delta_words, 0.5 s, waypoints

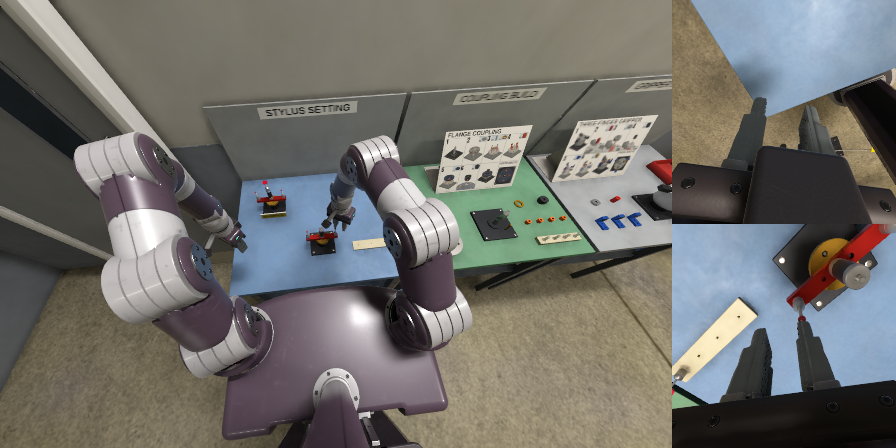R 19 778 447, 0 100 0, -90 0 43, 27. L -339 713 329, 0 100 1, 88 0 -47, 34. Base. Camera 1794, 0 86 50, 100 0 0

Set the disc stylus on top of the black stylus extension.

R right 102 down 21 away 2 ccw 26 open 3 L right 1 away 1 tipaway 0 B500500500
